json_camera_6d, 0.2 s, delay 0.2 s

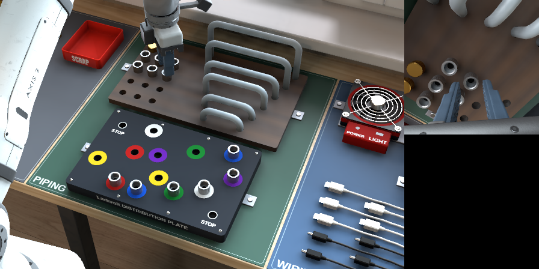R -77 -150 1345, 1 67 74, 34 70 -63, 30. Camera 939, -1 -67 -74
{"arm": {"position": [-0.077, -0.150, 1.345], "rotation": [0.939, -0.263, 0.224, 0.345, 0.696, -0.630], "gripper": 0.030}}

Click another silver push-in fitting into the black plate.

{"arm": {"position": [-0.077, -0.138, 1.360], "rotation": [0.939, -0.262, 0.224, 0.345, 0.695, -0.631], "gripper": 0.030}}
